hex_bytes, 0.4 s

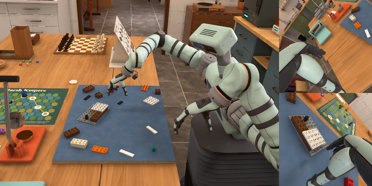R -92 671 1159, 4 100 -4, -100 4 2, 53, tips 13 -5 105, 12 85 105, 5 37 63. L 174 472 621, 0 100 0, 100 0 4, 81, tips 13 10 103, 18 -89 104, 3 -90 105. Base. Camera 775, 2 50 87, 100 -3 0

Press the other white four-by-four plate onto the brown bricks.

6D95668008638614A753B7FF7F47FF800800800800800800800800800800800800000800800800800800800800800800800800800
